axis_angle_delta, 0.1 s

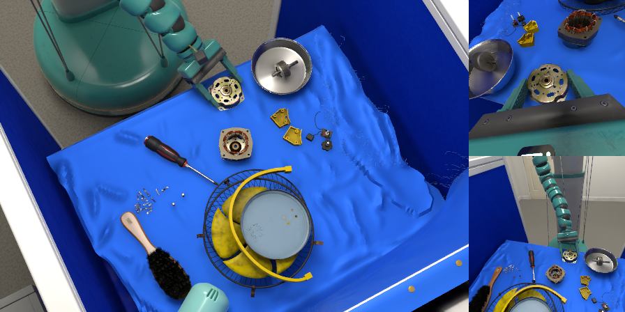R 584 139 22, 76 30 -58, 36 -93 0, 76. Camera 1124 -160 1638, -23 14 -96, 46 89 2

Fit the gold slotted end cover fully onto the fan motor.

position: 0.6 -0.2 2.7; rotation: -0.16 0.31 -0.94 1.7; gripper: 6.6
